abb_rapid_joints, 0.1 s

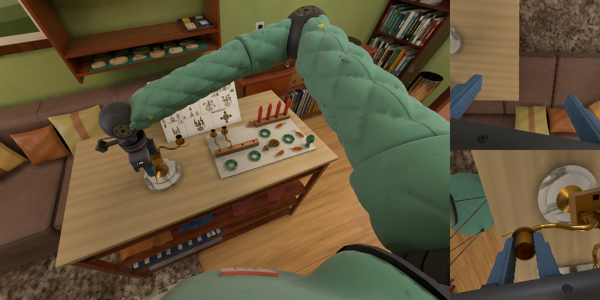R joints 95 9 -104 118 -91 78 5, 500 137 216, -1 0 -100, 97 23 -1, 24. L joints 21 110 -8 110 114 -95 16, 539 598 556, 0 0 -100, 0 100 0, 110. Torso joints 748. Base. Head -9 50. Camera 137 -63 707, 63 -8 -78, -16 -99 -3
T_ROB_R: MoveAbsJ [94.9,9.3,-103.6,117.9,-91.1,78.4,4.7], vmax, fine, tool0;
T_ROB_R: g_MoveTo 24.1;
T_ROB_L: MoveAbsJ [20.5,109.7,-8.1,109.8,113.7,-95.1,16.3], vmax, fine, tool0;
T_ROB_L: g_MoveTo 110.0;
Set_torso [748.2];
Set_base [0.0,0.0,0.0];
Set_head [-9.3,50.1];

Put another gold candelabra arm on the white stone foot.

T_ROB_R: MoveAbsJ [94.2,9.2,-104.3,117.8,-92.3,78.0,4.9], vmax, fine, tool0;
T_ROB_R: g_MoveTo 0.0;
T_ROB_L: MoveAbsJ [21.2,109.7,-8.7,109.8,113.7,-95.2,16.3], vmax, fine, tool0;
Set_base [-0.1,-0.2,0.0];
